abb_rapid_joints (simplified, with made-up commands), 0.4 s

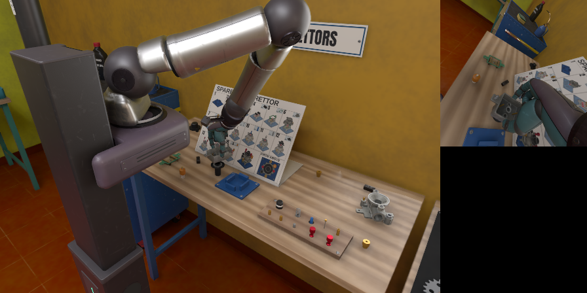R joints 52 73 43 118 -42 7 -62, 400 51 110, 0 0 -100, 32 95 0, 33, tips 15 12 125, 15 75 125, 6 45 63, -10 43 56, -22 42 51. Torso joints 913. Base. Camera -316 -592 657, 66 58 -48, 65 -76 -2
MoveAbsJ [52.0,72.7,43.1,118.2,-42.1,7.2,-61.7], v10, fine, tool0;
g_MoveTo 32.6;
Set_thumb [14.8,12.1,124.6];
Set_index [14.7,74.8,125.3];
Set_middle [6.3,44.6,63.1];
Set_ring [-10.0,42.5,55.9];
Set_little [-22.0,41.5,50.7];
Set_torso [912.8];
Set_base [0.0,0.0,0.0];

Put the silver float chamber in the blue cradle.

MoveAbsJ [69.0,82.0,50.8,108.4,-43.7,34.9,-87.0], v300, fine, tool0;
g_MoveTo 17.0;
Set_thumb [16.8,39.7,119.7];
Set_index [18.1,48.3,118.5];
Set_middle [6.3,44.6,63.0];
Set_ring [-10.5,42.0,56.5];
Set_little [-21.7,41.5,50.6];
Set_torso [911.3];
